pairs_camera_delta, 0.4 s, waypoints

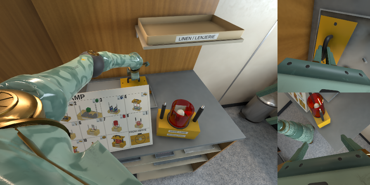R 427 45 411, -47 47 75, 36 -67 65, 110. L -36 -106 870, -7 33 94, 15 94 -31, 13. Base. Head 39 46. Camera 616, 0 -69 -72

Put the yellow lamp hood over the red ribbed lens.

R: position x=+0 y=+0 z=+0 | L: position x=-3 y=-17 z=-48 rotation rx=+4.1 ry=+5.1 rz=-0.7 grip=-13 | base forward=+0 left=+0 turn_left=+0.0 | head pan=-0.1 tilt=+0.0
